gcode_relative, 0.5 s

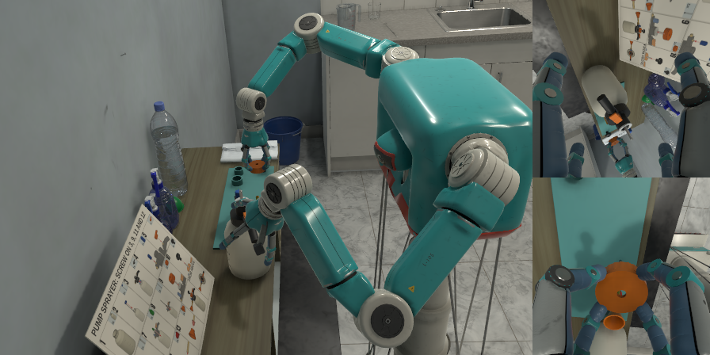R 461 -337 162, 1 1 -100, -72 70 0, 46, tips 0 -29 123, 29 0 123, 0 31 123, -30 0 123. L 478 176 289, 39 -44 -81, 82 57 8, 126, tips 0 72 123, 72 0 124, 0 -73 124, -73 0 123. Base. Camera 431 1061 981, 0 -85 -53, -100 5 -8

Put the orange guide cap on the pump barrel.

T1 G91 G1 X9.0 Y91.4 Z71.8 A0.1 B0.2 C3.1 S31.9
